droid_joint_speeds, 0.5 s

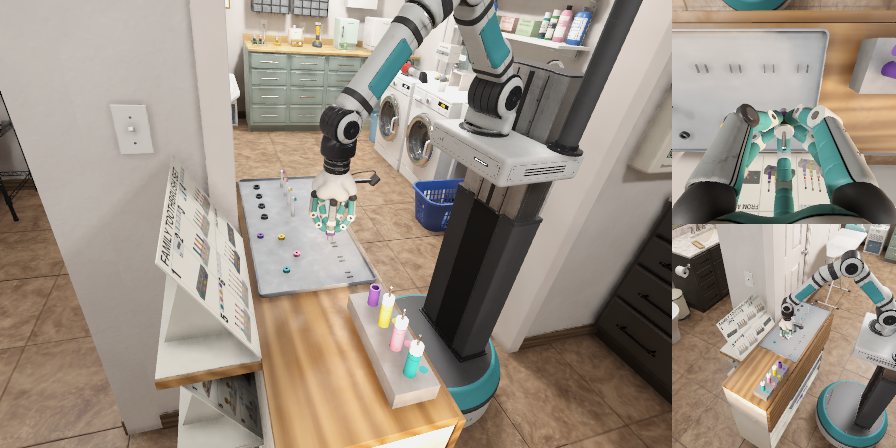R joints -14 38 101 0 41 -17, 586 136 139, 0 -1 -100, 85 52 0, 17, tips 0 -16 146, 15 -5 146, 10 13 147, -10 14 146, -16 -5 146. Torso joints 814. Base. Camera 902 851 632, -35 -77 -53, -93 37 9

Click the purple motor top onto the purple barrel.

[-0.43, 0.02, -0.14, 0.00, 0.12, 0.43, 0.90, 0.000, 0.000, 0.000, 0.000, 0.000, 0.000, 0.000, 0.000, 0.000, 0.000, 0.000, 0.000, 0.000, 0.000, 0.000, 0.000, 0.000, 0.000, 0.000]
